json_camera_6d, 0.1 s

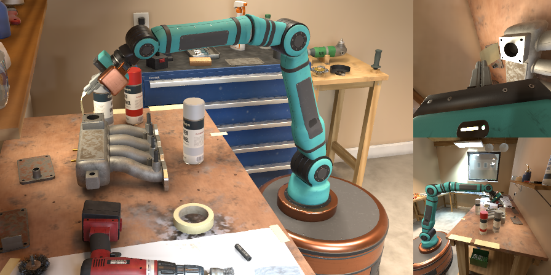R -367 -150 1473, -76 63 15, 62 65 45, 0. Base. Camera 1614, 2 -90 -44
{"arm": {"position": [-0.367, -0.150, 1.473], "rotation": [-0.188, -0.436, 0.880, 0.616, 0.645, 0.452], "gripper": 0.000}, "base": [0.000, 0.000, 0.000]}

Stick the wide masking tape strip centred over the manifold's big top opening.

{"arm": {"position": [-0.368, -0.151, 1.474], "rotation": [-0.188, -0.436, 0.880, 0.616, 0.645, 0.452], "gripper": 0.000}, "base": [0.000, 0.000, 0.000]}
